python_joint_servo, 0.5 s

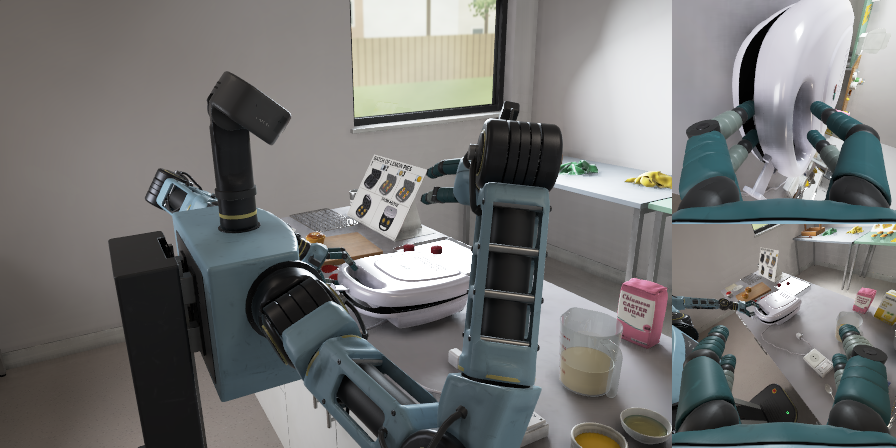R joints 23 74 43 119 -47 90 -84, 319 -268 511, 45 79 -41, 79 -57 -22, 112, tips 19 -66 131, 19 66 131, -19 66 131, -19 -66 131. L joints 61 112 -93 121 -49 8 -50, 434 430 112, 77 -24 -59, 57 -15 81, 54, tips 19 35 131, 19 -35 131, -19 -35 131, -19 35 131. Torso joints 779. Base. Camera -139 -827 700, 38 87 -30, 91 -42 -5
right.servo_j([0.394, 1.284, 0.754, 2.070, -0.816, 1.568, -1.464])
right.gripper.move(0.112)
right.move_thumb(0.019, -0.066, 0.131)
right.move_index(0.019, 0.066, 0.131)
right.move_middle(-0.019, 0.066, 0.131)
right.move_ring(-0.019, -0.066, 0.131)
left.servo_j([1.072, 1.953, -1.628, 2.106, -0.853, 0.136, -0.880])
left.gripper.move(0.054)
left.move_thumb(0.019, 0.035, 0.131)
left.move_index(0.019, -0.035, 0.131)
left.move_middle(-0.019, -0.035, 0.131)
left.move_ring(-0.019, 0.035, 0.131)
torso.move(0.779)
base.move(0.000, 0.000, 0.000)

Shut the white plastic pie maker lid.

right.servo_j([0.393, 1.285, 0.753, 2.070, -0.817, 1.566, -1.466])
left.servo_j([1.190, 2.047, -1.752, 2.164, -0.818, 0.170, -0.984])
left.gripper.move(0.053)
left.move_index(0.019, -0.034, 0.131)
